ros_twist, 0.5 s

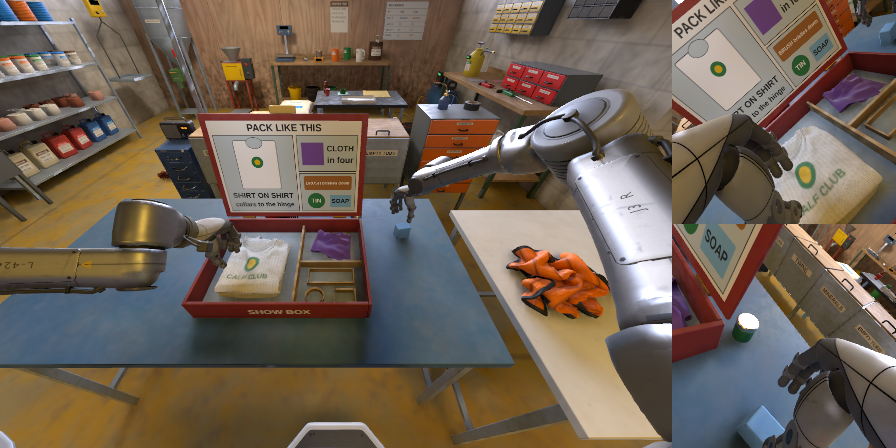R 791 -249 105, -12 -5 -99, 90 42 -13, 59, tips 12 13 134, 25 89 135, 7 89 135, -12 90 132. L 519 281 194, 0 1 -100, -98 18 0, 35, tips 14 -25 134, 24 -76 135, 6 -77 136, -12 -77 131. Base. Head 0 42. Camera 140 1 649, 74 0 -67, 0 -100 0

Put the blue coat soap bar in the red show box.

right_twist: {linear: {x: 0.003, y: -0.015, z: -0.071}, angular: {x: -0.01, y: 0.02, z: -0.40}}
right_gripper: {position: 0.060}
right_thumb: {thumb_x: 0.000, thumb_y: 0.000, thumb_z: 0.000}
right_index: {index_x: 0.000, index_y: 0.000, index_z: 0.000}
right_middle: {middle_x: 0.000, middle_y: 0.000, middle_z: 0.000}
right_ring: {ring_x: 0.000, ring_y: 0.000, ring_z: 0.000}
left_twist: {linear: {x: 0.000, y: 0.001, z: 0.000}, angular: {x: 0.00, y: 0.00, z: 0.00}}
left_gripper: {position: 0.035}
left_thumb: {thumb_x: 0.000, thumb_y: 0.000, thumb_z: 0.000}
left_index: {index_x: 0.000, index_y: 0.000, index_z: 0.000}
left_middle: {middle_x: 0.000, middle_y: 0.000, middle_z: 0.000}
left_ring: {ring_x: 0.000, ring_y: 0.000, ring_z: 0.000}
cmd_vel: {linear: {x: 0.000, y: 0.000}, angular: {z: 0.000}}
head: {pan: 0.00, tilt: 0.00}
